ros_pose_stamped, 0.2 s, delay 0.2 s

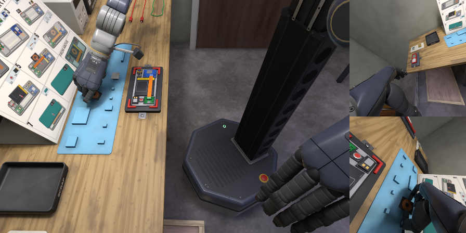R 550 -179 858, 27 -25 -93, 67 74 0, 16, tips 17 25 107, 17 67 108, 7 44 67, -10 41 60, -21 40 54. L 334 358 1116, 0 0 -100, -100 0 0, 96, tips 15 12 123, 21 -106 124, 4 -106 125, -13 -107 122, -28 -104 102. Base. Camera 536 389 1420, -26 -53 -81, -89 45 -1
right_pose: {position: {x: 0.5504, y: -0.1794, z: 0.8582}, orientation: {x: 0.352, y: 0.917, z: -0.067, w: 0.172}}
right_gripper: {position: 0.0158}
right_thumb: {thumb_x: 0.0167, thumb_y: 0.0248, thumb_z: 0.1066}
right_index: {index_x: 0.0173, index_y: 0.0672, index_z: 0.1080}
right_middle: {middle_x: 0.0067, middle_y: 0.0440, middle_z: 0.0669}
right_ring: {ring_x: -0.0095, ring_y: 0.0406, ring_z: 0.0601}
right_little: {little_x: -0.0212, little_y: 0.0404, little_z: 0.0543}
left_pose: {position: {x: 0.3344, y: 0.3582, z: 1.1165}, orientation: {x: 0.707, y: -0.707, z: -0.001, w: 0.002}}
left_gripper: {position: 0.0960}
left_thumb: {thumb_x: 0.0150, thumb_y: 0.0120, thumb_z: 0.1231}
left_index: {index_x: 0.0211, index_y: -0.1057, index_z: 0.1242}
left_middle: {middle_x: 0.0040, middle_y: -0.1062, middle_z: 0.1253}
left_ring: {ring_x: -0.0126, ring_y: -0.1069, ring_z: 0.1215}
left_little: {little_x: -0.0282, little_y: -0.1044, little_z: 0.1022}
base: {forward: 0.0000, left: 0.0000, turn_left: 0.000}

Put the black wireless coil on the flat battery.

right_pose: {position: {x: 0.5211, y: -0.1698, z: 0.8836}, orientation: {x: 0.470, y: 0.869, z: -0.075, w: 0.138}}
right_gripper: {position: 0.0126}
right_thumb: {thumb_x: 0.0168, thumb_y: 0.0265, thumb_z: 0.1054}
right_index: {index_x: 0.0181, index_y: 0.0638, index_z: 0.1069}
right_middle: {middle_x: 0.0067, middle_y: 0.0439, middle_z: 0.0663}
right_ring: {ring_x: -0.0105, ring_y: 0.0417, ring_z: 0.0590}
right_little: {little_x: -0.0211, little_y: 0.0406, little_z: 0.0536}
left_pose: {position: {x: 0.3344, y: 0.3583, z: 1.1165}, orientation: {x: 0.707, y: -0.707, z: 0.000, w: 0.001}}
base: {forward: 0.0001, left: 0.0000, turn_left: 0.000}
